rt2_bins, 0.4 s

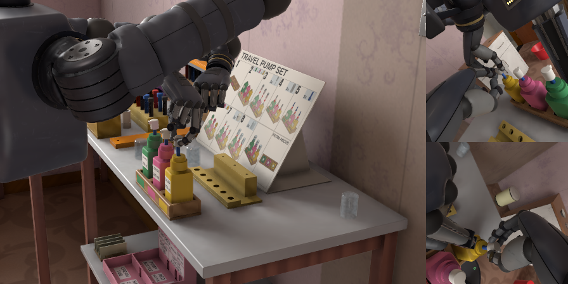R 350 -88 987, -23 5 -97, 15 -99 -8, 11, tips 15 32 124, 24 57 126, 6 58 125, -10 42 58, -22 41 52. L 459 -31 983, -32 -20 -93, 78 50 -38, 0, tips 33 -78 95, 29 -110 121, 5 -41 64, -10 -38 59, -22 -37 55. Base. Camera -430 -1013 1413, 65 68 -34, 73 -68 1

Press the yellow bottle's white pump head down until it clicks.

0 128 129 126 109 126 126 255 128 130 128 128 128 128 128 127 127 128 128 128 127 128 128 128 128 128 128 128 128 255 128 128 128 128 128 128 128 128 128 128 128 128 128 128 128 128 128 128
